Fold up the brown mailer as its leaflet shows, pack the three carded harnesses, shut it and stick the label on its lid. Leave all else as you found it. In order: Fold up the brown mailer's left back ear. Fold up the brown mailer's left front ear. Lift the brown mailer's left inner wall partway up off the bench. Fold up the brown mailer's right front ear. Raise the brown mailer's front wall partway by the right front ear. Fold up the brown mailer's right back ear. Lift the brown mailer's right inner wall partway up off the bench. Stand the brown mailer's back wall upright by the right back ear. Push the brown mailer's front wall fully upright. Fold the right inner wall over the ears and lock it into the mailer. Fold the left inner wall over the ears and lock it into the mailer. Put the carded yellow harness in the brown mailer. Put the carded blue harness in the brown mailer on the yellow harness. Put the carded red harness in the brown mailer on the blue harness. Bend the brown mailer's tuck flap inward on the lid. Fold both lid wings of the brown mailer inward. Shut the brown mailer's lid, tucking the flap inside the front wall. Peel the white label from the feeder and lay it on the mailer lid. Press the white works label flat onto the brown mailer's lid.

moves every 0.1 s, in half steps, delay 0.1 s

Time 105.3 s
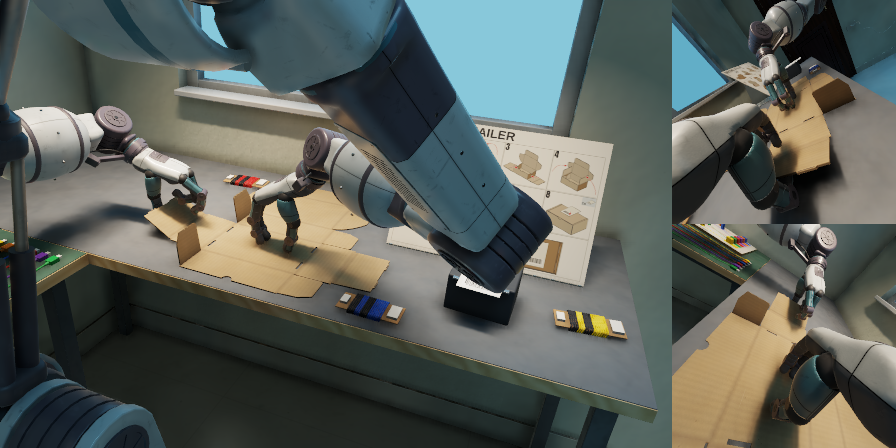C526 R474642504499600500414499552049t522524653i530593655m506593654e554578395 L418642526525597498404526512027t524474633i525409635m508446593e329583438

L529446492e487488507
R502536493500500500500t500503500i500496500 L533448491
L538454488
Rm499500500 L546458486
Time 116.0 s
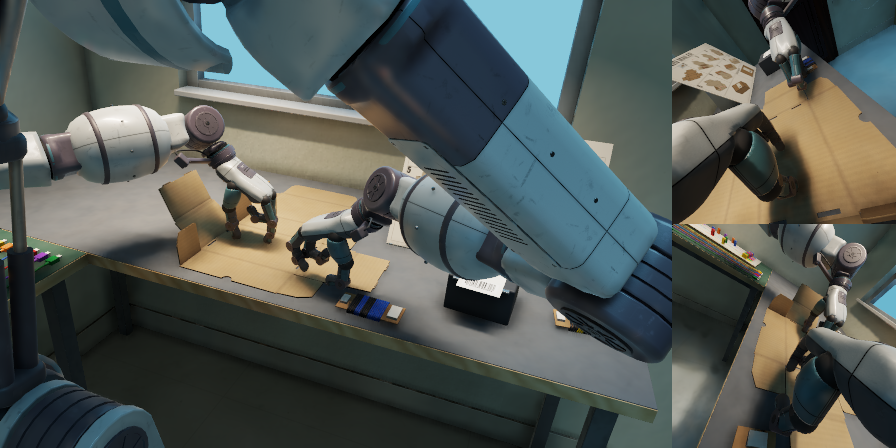C526 R499644470491599506418489557026t524526633i525591635m509555593e576569356 L460643508500600500402499518032t522478653i521406654m508445593e349586447

R486526510
R481512513
R477508514
R477508514t500499501e491508515 Li499494500
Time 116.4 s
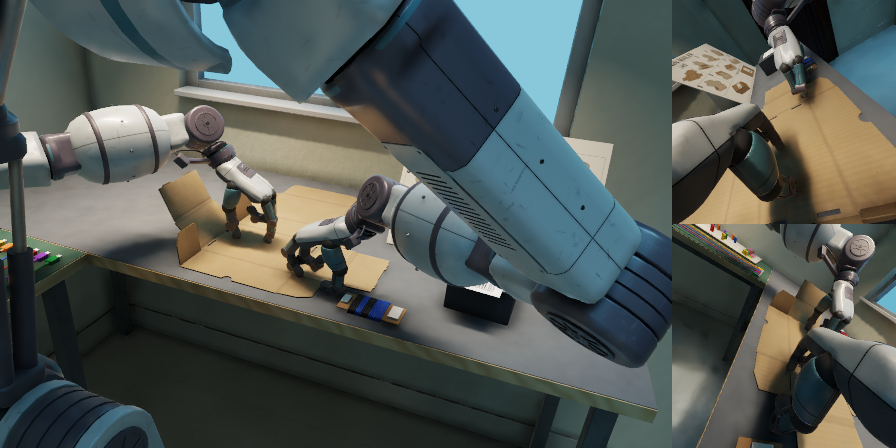C526 R496648472492599506418490557026t524526632i525591635m509555593e573572358 L460643508500600500402500518032t522478653i521406655m508445593e349586447

R480508511
Rt501502500
R488510507501502502500
Rt501504499 Lt498497499i499493501
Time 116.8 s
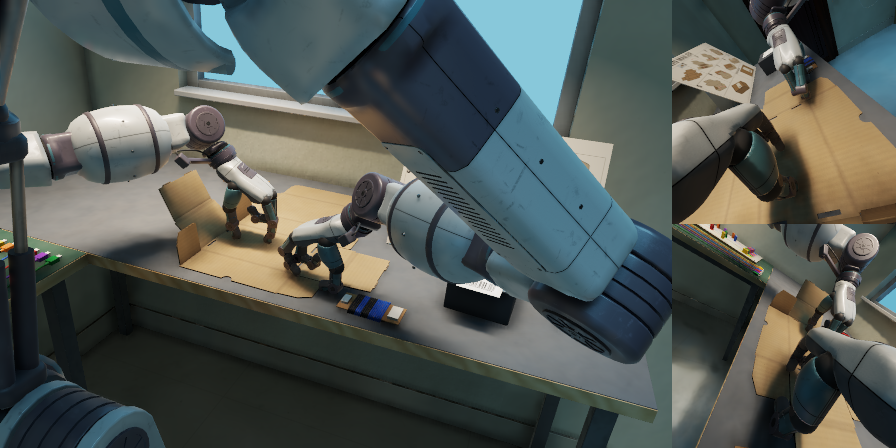C526 R495647472493600506418491557030t523522634i525591635m509555593e573572360 L460643508499600501402499518032t521479653i522407654m508445593e350586447

Rt501505499
Rt502506498
R490506509 Lt498496500
R492498508t502507498 Li499493501
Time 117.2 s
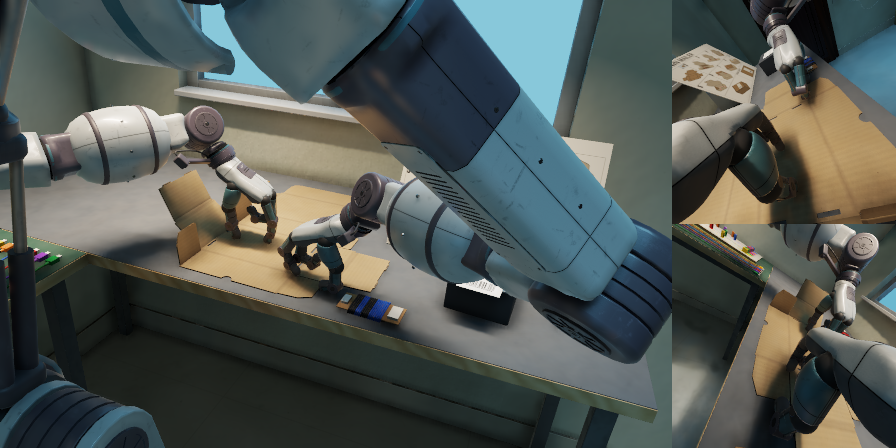C526 R495647472493600506418491557030t523522634i525591635m509555593e573572360 L460643508500600500402500518033t521479653i521406654m508445593e349586447

R492490508
R492482508t503508497 Li499493501
R488474509
R484468510t503509496
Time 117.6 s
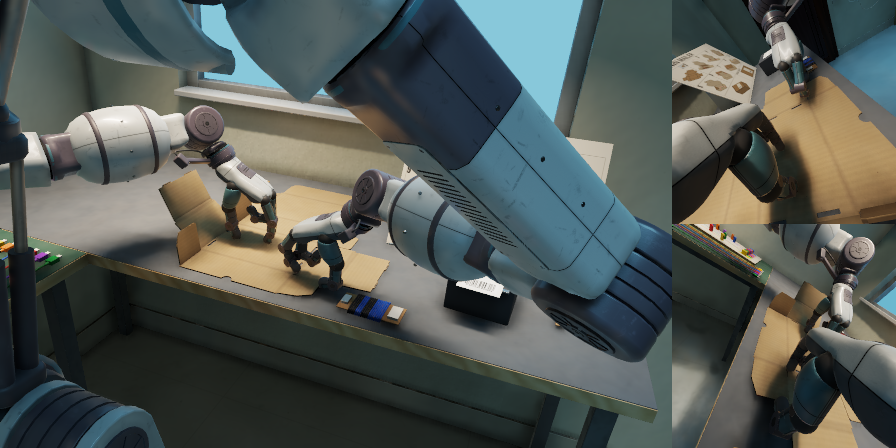C526 R495645472492600506418490557029t524523635i525591635m509555593e574571359 L460643508500600500402500518032t521479653i521406654m508445593e349586447

R476466512
R469464516t502509496 L499540498i499492501
R460466519 Lt499496501
R452472523t501508498
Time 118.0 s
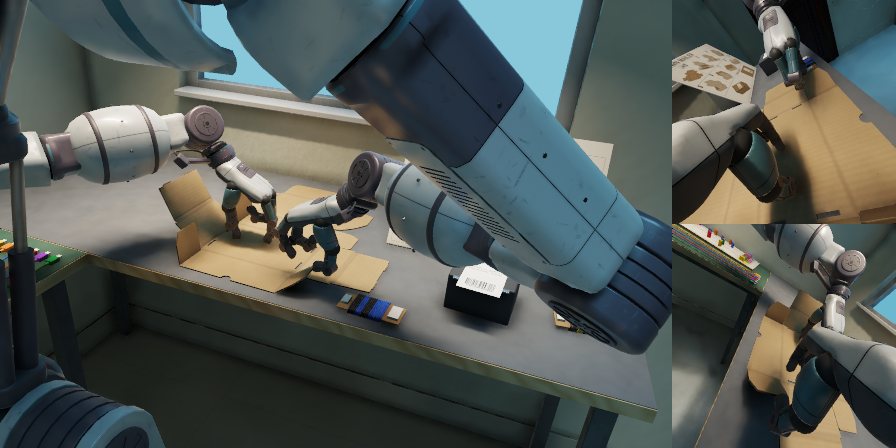C526 R492637473492599506418490557026t525526631i525591635m509555593e574570361 L460643508500600500402500518033t521479653i522407655m508446593e349586447

R448484524
R447496525t500503501 Lt499496500
R450508523t499500502
R452520523t499497503
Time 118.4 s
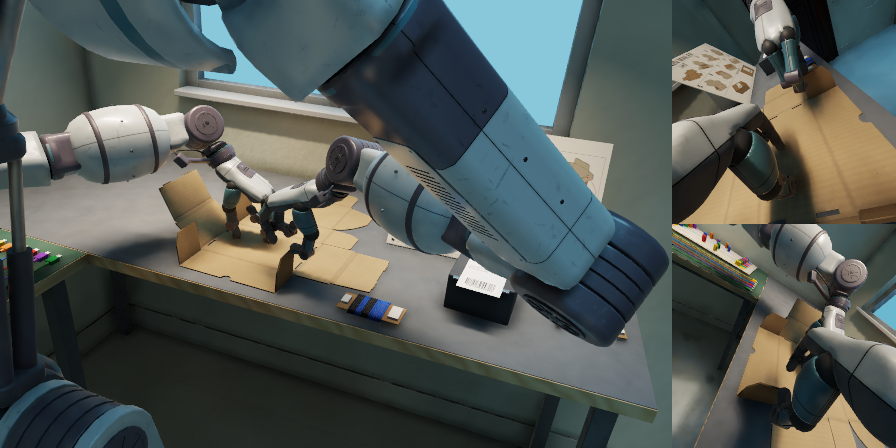C526 R482632477492599506418490557019t526533629i525591635m509555593e571573366 L460643508500600500402500518032t521478654i521406655m508445593e349586447

R459530523t499495505 Lt500497500
R460538521t498493505
R464532520t498494503
R467532517t499495502
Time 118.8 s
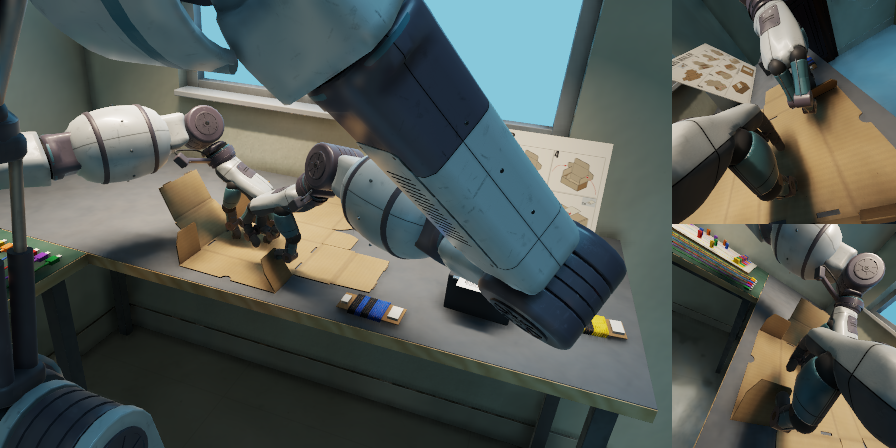C526 R473637481492599506419490557024t524528634i525591635m509555593e564578371 L460643508500600500402500518032t521478654i522406655m508445593e349586447

R475530515
R480530511t500498500 Lt500498499
R490524509
Rt500500499
